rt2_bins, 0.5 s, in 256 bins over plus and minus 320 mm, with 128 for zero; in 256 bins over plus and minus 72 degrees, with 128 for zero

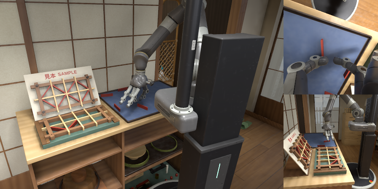R 429 139 871, -1 4 -100, -43 90 4, 13, tips 0 -19 158, 30 125 157, 0 17 160, -30 125 157. Base. Camera -650 575 1432, 84 -36 -41, -38 -93 3

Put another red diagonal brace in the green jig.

0 130 118 122 128 129 132 233 128 128 128 128 128 128 128 128 128 128 128 128 128 128 128
